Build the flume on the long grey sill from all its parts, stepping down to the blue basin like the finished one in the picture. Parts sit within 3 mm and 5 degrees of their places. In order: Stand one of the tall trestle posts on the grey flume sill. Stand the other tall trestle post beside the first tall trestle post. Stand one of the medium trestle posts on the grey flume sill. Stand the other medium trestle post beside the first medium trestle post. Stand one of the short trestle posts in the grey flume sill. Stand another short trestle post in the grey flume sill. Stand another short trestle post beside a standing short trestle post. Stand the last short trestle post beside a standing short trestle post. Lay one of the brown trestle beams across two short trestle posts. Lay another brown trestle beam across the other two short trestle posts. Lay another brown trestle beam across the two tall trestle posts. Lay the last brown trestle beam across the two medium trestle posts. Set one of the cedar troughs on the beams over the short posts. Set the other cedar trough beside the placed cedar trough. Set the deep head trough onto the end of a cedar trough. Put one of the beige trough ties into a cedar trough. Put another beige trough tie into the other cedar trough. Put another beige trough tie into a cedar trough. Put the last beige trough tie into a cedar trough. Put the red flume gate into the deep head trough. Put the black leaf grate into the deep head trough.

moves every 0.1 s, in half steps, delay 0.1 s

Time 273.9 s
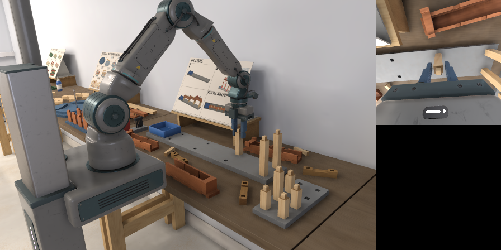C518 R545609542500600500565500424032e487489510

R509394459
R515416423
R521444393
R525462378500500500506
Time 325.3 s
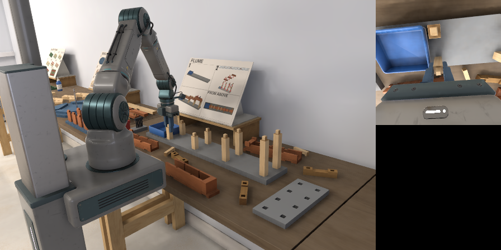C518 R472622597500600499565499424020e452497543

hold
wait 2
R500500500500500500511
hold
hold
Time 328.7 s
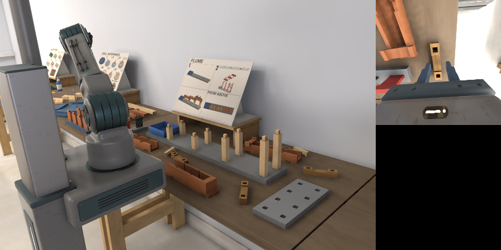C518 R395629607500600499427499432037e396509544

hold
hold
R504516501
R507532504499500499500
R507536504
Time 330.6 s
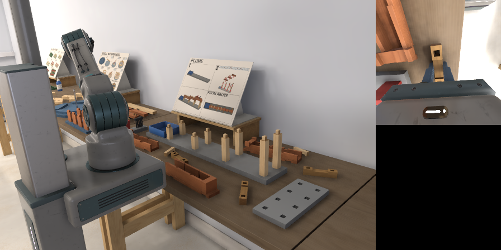C518 R396632608500600499427499431021e396512546

R554406496500472500500
R589420496500454500500
R619452494500440500500
R633474494500432500500
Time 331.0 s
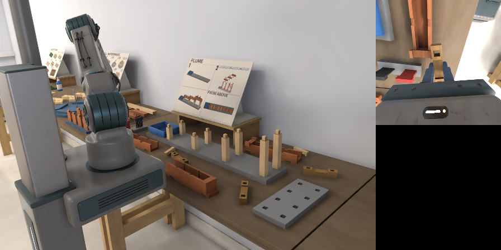C518 R412617607500600499450500413021e409499542

R636478494500430500500
R636476494500428500500
R636476494500428500500
R636476494500430500500
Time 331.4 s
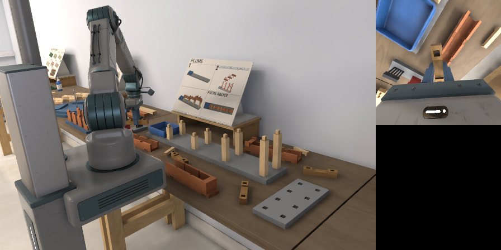C518 R440612605500600499498499400021e428494542

R634474492500430500500
R634478492500428500500
R631484492500430500500
R610494494500442500500
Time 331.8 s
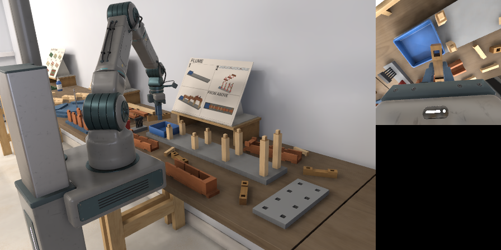C518 R467608604500600499546499411021e447493540

R583502496500456500500
R549510497500474500500
R525512499501486499500
R508510500
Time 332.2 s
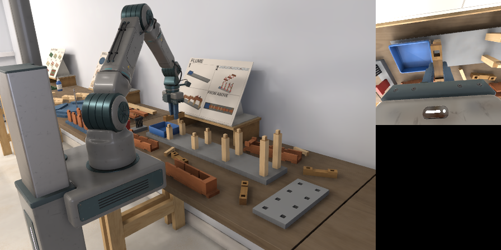C518 R479610603500600499565499424021e455495540

hold
hold
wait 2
R500502500
R500506500499500501500
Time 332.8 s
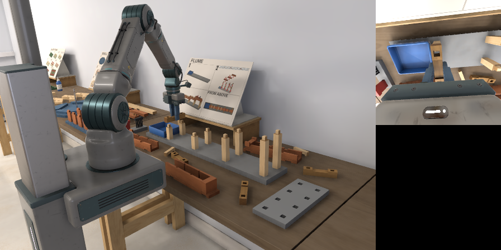C518 R479610603501600499565499424021e455495540

R501510501
R501512501
R500512500
R500512500
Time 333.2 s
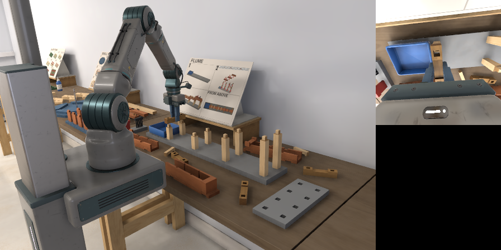C518 R479612603500600499565499424021e456497541

R500512500
R500512500
R500512500
R501512499
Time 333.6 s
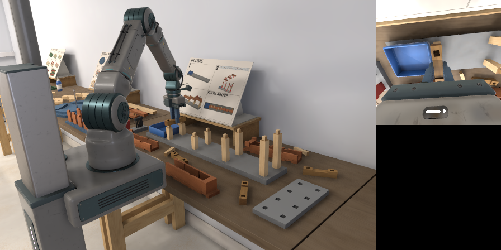C518 R479615603500600499565499424021e457498542

R501512499
R500510500
hold
hold
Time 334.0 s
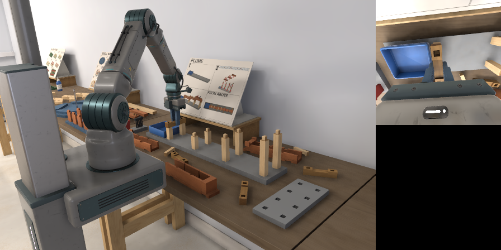C518 R479617603500600499565499424021e457499543

R499504499499498501511
hold
R500502500
hold
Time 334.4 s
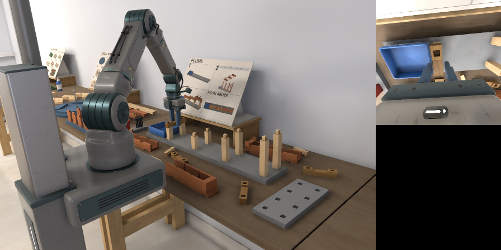C518 R479617603500600498566499425032e457499543

hold
R500482500
R501458499
R501424490501494499500
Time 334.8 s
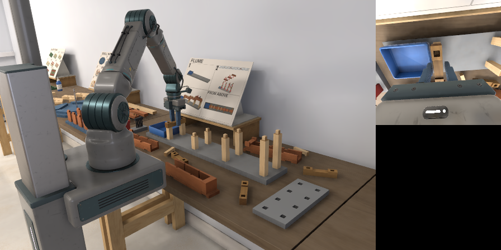C518 R479615603500600498566499425032e456497541

R502400477501486499500
R504416446500466500500
R509458409500444500500
R511502387500430500500
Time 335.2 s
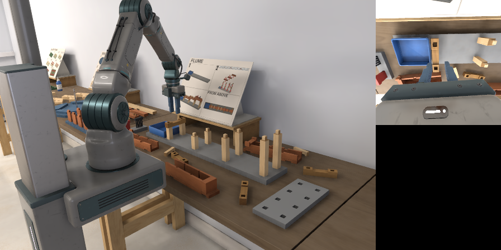C518 R480599596500600499577499437032e456485528

R511526384500426500506
R511540384499426501500
R511546384499426501500
R511548384500426500500
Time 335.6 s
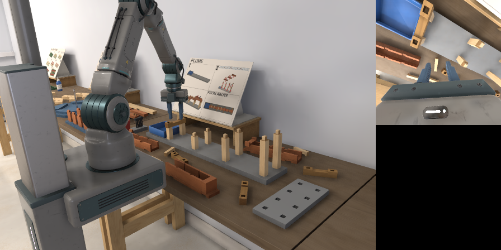C518 R482604572500600499599500483038e461479517

R511550384500424500500
R510558388500428500500
R510568394499432499500
R506572423499452499500
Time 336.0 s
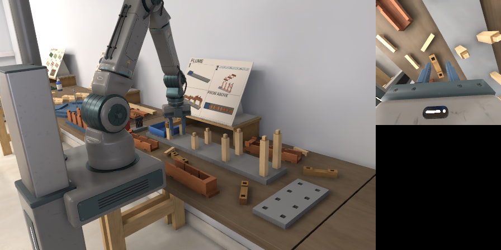C518 R484615549500600500594500534038e469479511

R502566463500476500500
R501550490
R501530499
R500514500499500499500
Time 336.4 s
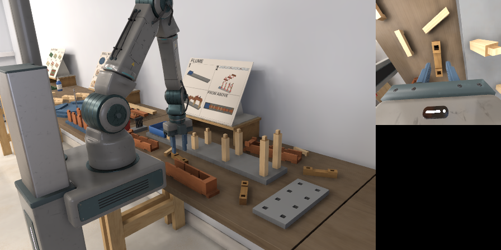C518 R484627541500600500587500550038e474485517

R500506500
R500504500
hold
hold
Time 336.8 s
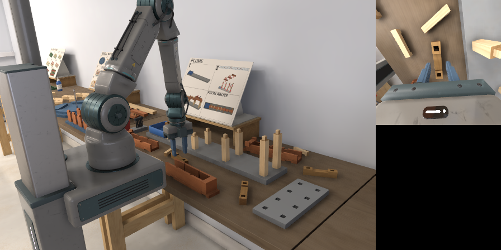C518 R484629541500600499587500550038e474486518

R499518501
R497534503501500501500
R497538503
R500528500
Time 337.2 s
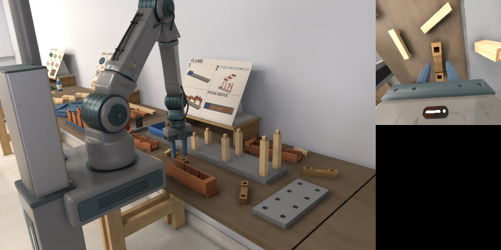C518 R484633542500600499587501550038e476490523

R499518499
R500510500
R500504500
hold
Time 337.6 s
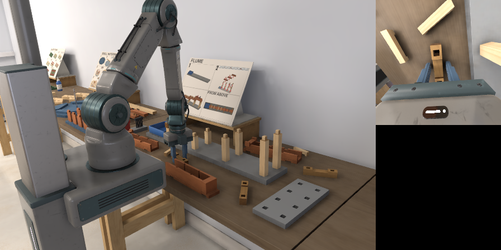C518 R484636542500600500587501550038e476492525

hold
R500500500500500500472
hold
hold
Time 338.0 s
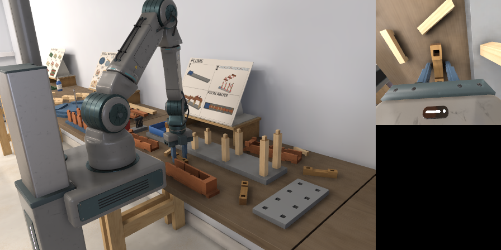C518 R484637542500600500587500550021e476492525

hold
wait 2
R501478501500504500500
R507454507500510500500
R517424519500528500500
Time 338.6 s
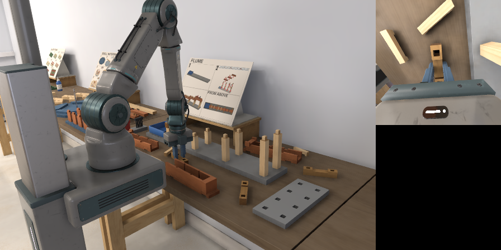C518 R484634542500600500588500548020e475488521

R529406533500548500500
R538398544500562500500
R541404547500566500500
R542430548500568500500
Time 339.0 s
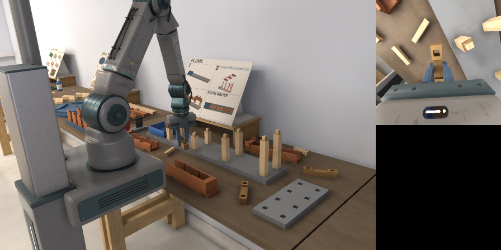C518 R490615549500600500599500515020e469479510

R544458550499570501500
R544482550499570501500
R542494548500568500500
R542500546501568499500
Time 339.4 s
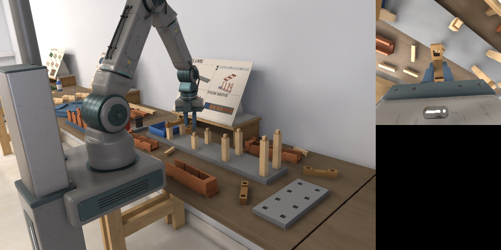C518 R499607559500600499594500467020e468481514

R541502544500566500500
R535506539500554500500
R525510529500540500500
R515512517501524499500
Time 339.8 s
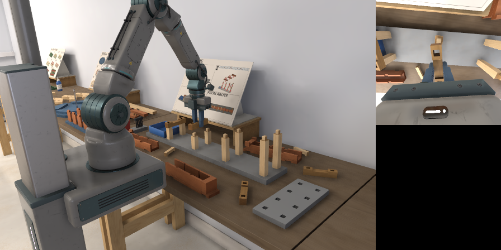C518 R507608567500600499572499431020e469486522

R509510508501514499500
R504508504500506500500
hold
R500500500
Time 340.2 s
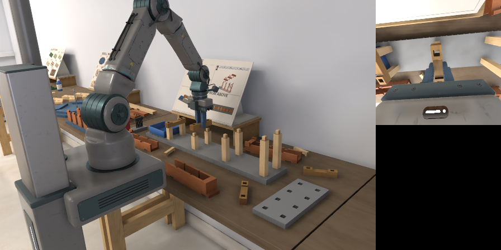C518 R508610569500600499565499424020e470487523

hold
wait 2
R499502499
R499506499
R499510499
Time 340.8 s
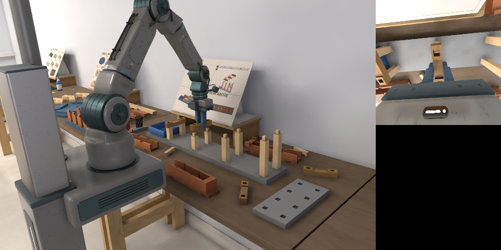C518 R508611569500600499565499424020e470487523

R499512499
R499512499
R500512500
R500512500
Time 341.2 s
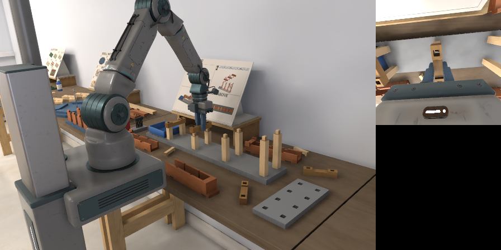C518 R508613569500600499565499424020e471488524

R500512500
R500512500
R500512500
R500512500
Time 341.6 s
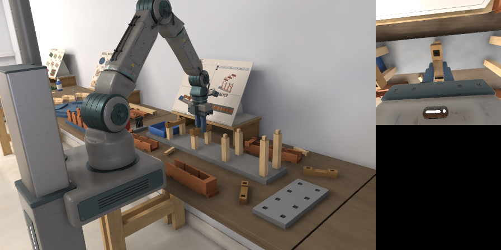C518 R508616569500600499565499424020e472490526

R500510500
hold
hold
R499500499499500501511
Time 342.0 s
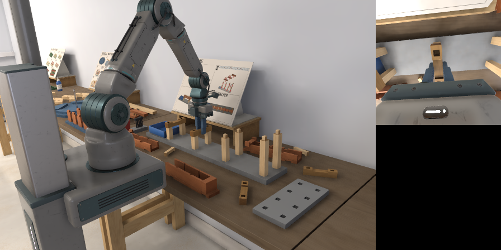C518 R508617569500600499565499424020e472490526

hold
hold
hold
R501496501
R501478501
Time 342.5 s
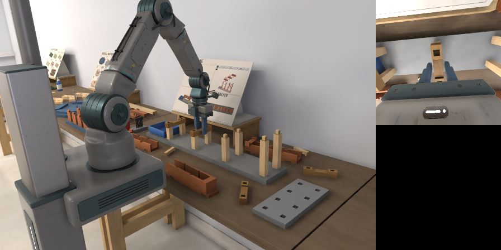C518 R508617569499600499565499424031e472490526

R501454499
R501422490500498500500
R502404474500496500500
R510426435500490500500
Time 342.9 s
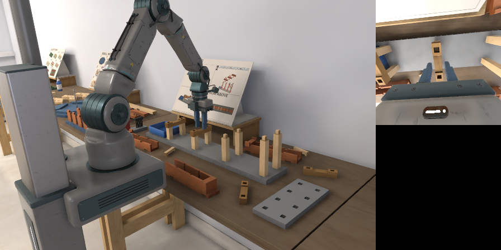C518 R508605568500600499566499425031e468483519

R518466396500482500500
R524498373500478500500
R525510372500478500506
R525512372500478500500
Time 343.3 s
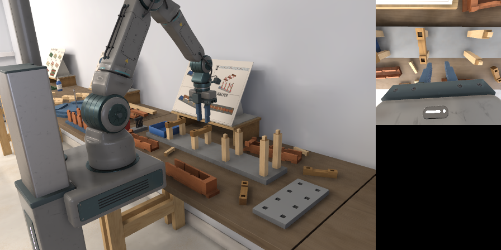C518 R511599547500600499575500434031e467476505

R529514373500478500500
R533516372499478499500
R536520375499478499500
R539524377497478500500
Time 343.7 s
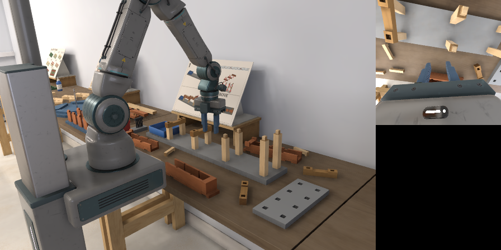C518 R517602521500600500584500446037e471474493

R542528380499478501500
R546532381500478500500
R548536383500478500500
R551538383499478499500
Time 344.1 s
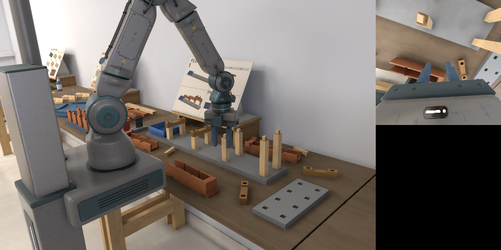C518 R526608497499600500592501460037e480477483

R551544388499478499500
R547554398499480499500
R540562414499484499500
R525560447
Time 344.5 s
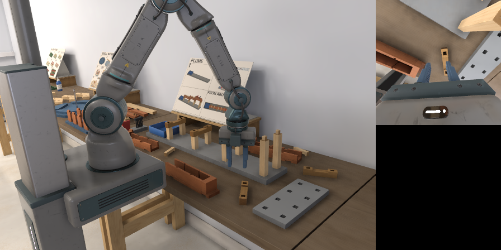C518 R535618475499600499597500474037e493484472

R511552480500496500500
R501536499
R499522501
R500510500
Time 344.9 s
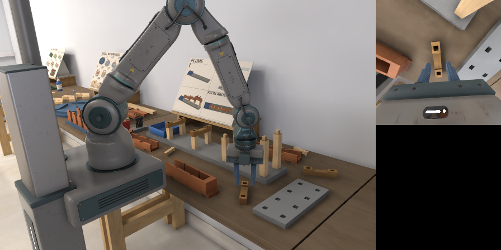C518 R537627470499600499597501477037e499490470

R500506500
hold
hold
hold
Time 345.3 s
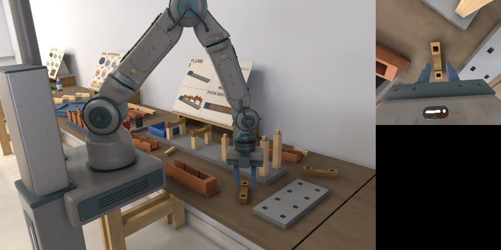C518 R537629470499600499597500477037e500490470

R497518503
R496536504
R497540503
R500530500
R500518500
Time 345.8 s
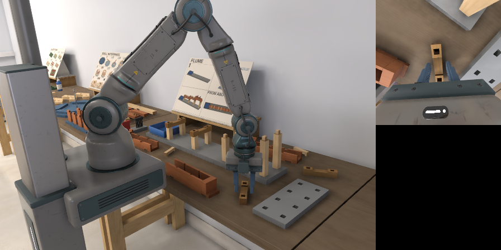C518 R537635471499600499597501477037e504495471

R500510500
R500504500
hold
R500500500501500499472
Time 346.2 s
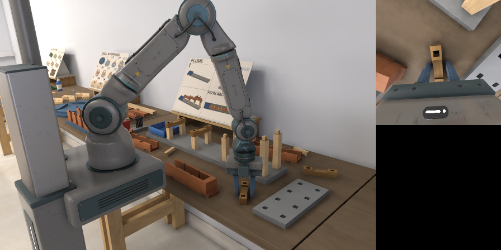C518 R537637471499600499597500477037e505496471

R500500500
hold
hold
hold
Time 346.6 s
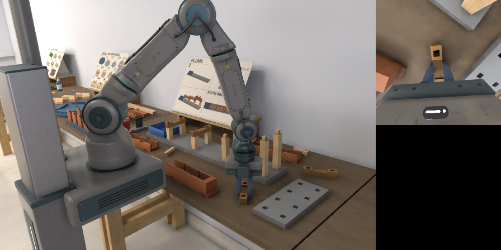C518 R537637471500600500597500477021e505496470

hold
R500480503500502500500
R502458510500504500500
R504430528500510500500e454454531
R506412549500516500500e442446544
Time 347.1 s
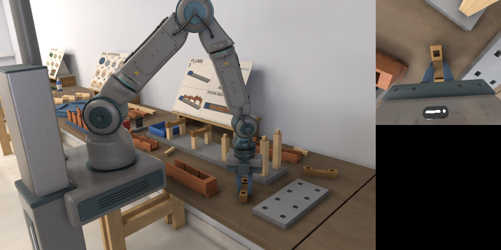C518 R537631472500600500597500475021e500491473

R512400563499522501500e433446547
R514398566499524501500e433452541
R520398563501526501500e436460536
R529396563501526501500e444466530
